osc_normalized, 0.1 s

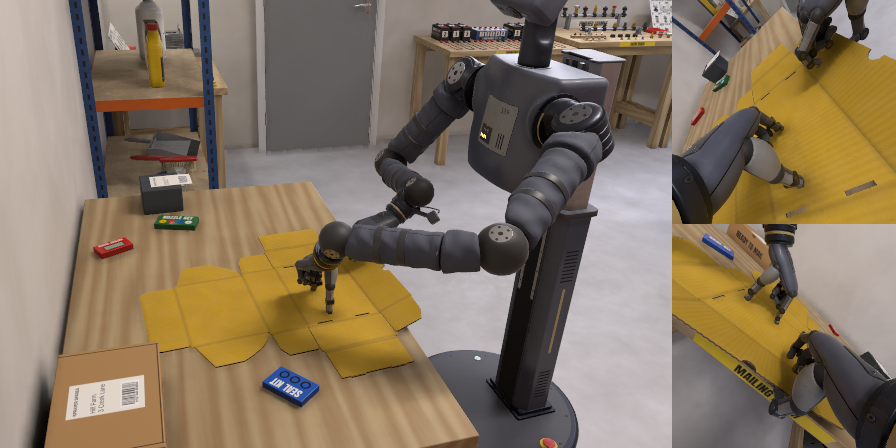R 422 -17 21, 27 3 -96, 95 14 27, 30, tips 16 15 108, 16 77 107, 6 44 75, -10 40 66, -22 39 60. L 563 88 16, 1 1 -100, -8 100 1, 55, tips 15 1 126, 15 -93 127, 6 -44 63, -10 -41 57, -22 -41 51. Base. Camera 928 1199 778, -30 -84 -45, -95 32 4

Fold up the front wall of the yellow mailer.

[0.030, 0.002, 0.050, -0.007, 0.038, 0.000, 0.41, -0.006, 0.004, -0.004, 0.000, 0.000, 0.000, 0.000, 0.000, 0.000, 0.000, 0.000, 0.000, 0.000, 0.000, 0.000, 0.000, 0.000, 0.000, 0.000, 0.000, 0.000, 0.17, 0.000, 0.006, -0.001, 0.000, 0.000, 0.000, 0.000, 0.000, 0.000, -0.006, -0.007, -0.002, 0.000, 0.000, 0.000, 0.000, 0.000, 0.000]
